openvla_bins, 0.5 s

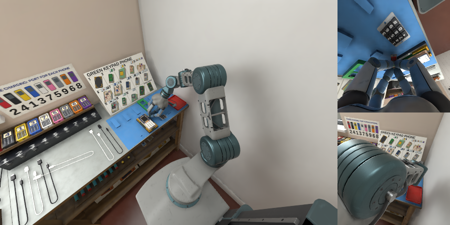R -116 5 822, -55 67 50, -55 16 -82, 7, tips 0 -14 157, 15 0 159, 0 12 157, -12 0 157. Base. Camera 667, 0 -65 -76

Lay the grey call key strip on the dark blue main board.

127 126 118 133 121 117 6 128 128 128 128 128 128 128 128 128 128 128 128 128 128 128
